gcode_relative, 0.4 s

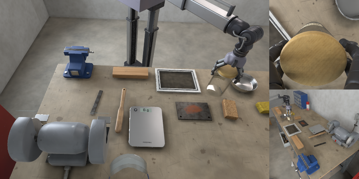R 205 927 138, 0 0 -100, -29 96 0, 104, tips 19 -60 146, 18 60 147, -18 60 147, -18 -60 147. Camera 1013 1024 796, -45 -42 -78, -72 70 4

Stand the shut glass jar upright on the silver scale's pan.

G91 G1 X0.0 Y-0.1 Z2.1 A0.0 B0.0 C0.0 S97.2
M100 (thumb) 0.0 4.9 0.0
M100 (index) 0.0 -4.6 0.1
M100 (middle) 0.0 -5.8 0.2
M100 (ring) 0.0 4.7 -0.1
